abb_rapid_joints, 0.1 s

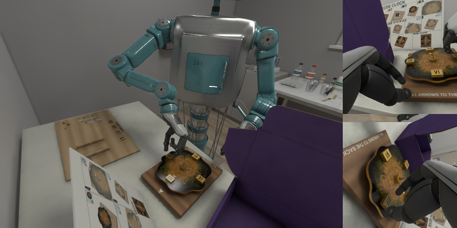R joints 61 32 -81 102 28 -54 12, 517 -72 874, 37 -21 -91, 50 87 0, 15, tips 15 26 125, 15 68 126, 6 43 74. L joints 6 19 -15 115 31 -52 24, 469 115 884, 15 -53 -84, -97 6 -22, 3, tips 15 -34 124, 16 -60 125, 6 -44 75. Torso joints 340. Base. Camera 953 16 1288, -85 -18 -50, -24 97 5
T_ROB_R: MoveAbsJ [61.0,32.4,-80.8,102.4,27.6,-53.6,11.7], vmax, fine, tool0;
T_ROB_R: g_MoveTo 15.1;
T_ROB_R: Set_thumb [14.8,25.6,124.5];
T_ROB_R: Set_index [15.3,68.2,125.6];
T_ROB_R: Set_middle [6.4,43.3,74.2];
T_ROB_L: MoveAbsJ [6.0,19.1,-15.1,115.0,30.7,-52.3,24.0], vmax, fine, tool0;
T_ROB_L: g_MoveTo 3.1;
T_ROB_L: Set_thumb [14.7,-33.8,124.1];
T_ROB_L: Set_index [15.6,-60.2,125.0];
T_ROB_L: Set_middle [6.2,-43.6,74.5];
Set_torso [340.0];
Set_base [0.0,0.0,0.0];

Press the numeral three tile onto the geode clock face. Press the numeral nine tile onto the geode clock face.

T_ROB_R: MoveAbsJ [61.2,32.1,-79.9,101.2,30.5,-53.9,12.4], vmax, fine, tool0;
T_ROB_R: g_MoveTo 8.7;
T_ROB_R: Set_thumb [14.8,30.5,124.5];
T_ROB_R: Set_index [15.3,62.3,125.6];
T_ROB_R: Set_middle [6.4,43.5,73.9];
T_ROB_L: MoveAbsJ [6.5,18.7,-15.5,116.5,29.3,-54.3,24.8], vmax, fine, tool0;
T_ROB_L: g_MoveTo 0.3;
T_ROB_L: Set_thumb [14.7,-37.7,124.1];
T_ROB_L: Set_index [15.6,-57.4,125.0];
T_ROB_L: Set_middle [6.2,-43.5,74.5];
Set_base [0.0,-0.1,0.0];
